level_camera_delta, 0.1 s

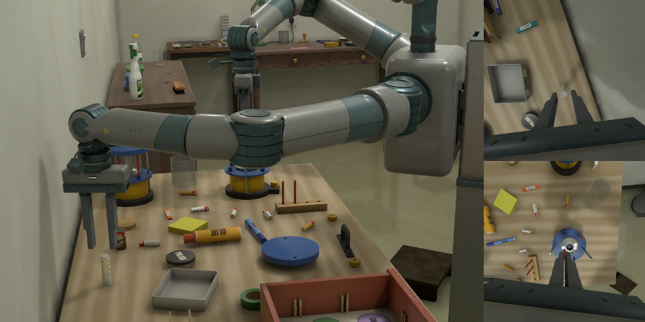R 0 495 1898, 1 100 0, 8 0 100, 4. L -310 586 1343, 0 100 0, -100 0 9, 35. Base. Camera 688, -1 30 96, 100 3 0

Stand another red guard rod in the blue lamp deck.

R454515495501500501496 L500500500 B500500500
